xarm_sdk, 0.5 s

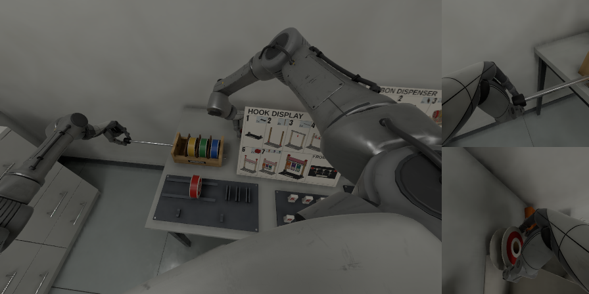R 591 -363 44, -49 -19 -85, 36 -93 0, 52, tips 11 3 134, 17 95 136, 7 47 71, -11 45 63. L 761 180 55, -20 -37 -91, -87 49 0, 10, tips 16 -32 134, 17 -69 135, 7 -49 67, -11 -47 60. Base. Head -23 54. Camera 125 -28 714, 53 -23 -82, -39 -92 0
right.set_servo_cartesian([590.9, -363.3, 43.5, -180.0, 31.4, 21.0])
right.set_gripper_position(423)
right.move_thumb(10.8, 3.2, 134.0)
right.move_index(16.8, 95.1, 135.5)
right.move_middle(7.1, 47.0, 70.9)
right.move_ring(-10.8, 45.0, 62.6)
left.set_servo_cartesian([761.5, 180.4, 54.9, -179.9, -25.0, -119.2])
left.set_gripper_position(84)
left.move_thumb(15.6, -32.4, 133.7)
left.move_index(17.3, -68.9, 135.3)
left.move_middle(6.9, -49.0, 67.4)
left.move_ring(-10.7, -47.1, 60.2)
base.move(0.0, 0.0, 0.0)
head.move(-22.7, 54.4)

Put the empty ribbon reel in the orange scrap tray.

right.set_servo_cartesian([624.3, -451.9, 87.6, -179.7, 31.6, 19.5])
right.set_gripper_position(302)
right.move_thumb(11.8, 33.2, 132.0)
right.move_index(17.9, 70.4, 134.6)
right.move_middle(7.1, 48.0, 67.9)
right.move_ring(-10.8, 45.7, 60.5)
left.set_servo_cartesian([761.4, 180.2, 55.2, -179.9, -24.9, -119.3])
left.set_gripper_position(0)
left.move_thumb(16.6, -65.4, 119.7)
left.move_index(22.3, -34.8, 119.1)
left.move_middle(6.8, -48.6, 67.7)
left.move_ring(-10.7, -47.2, 60.2)
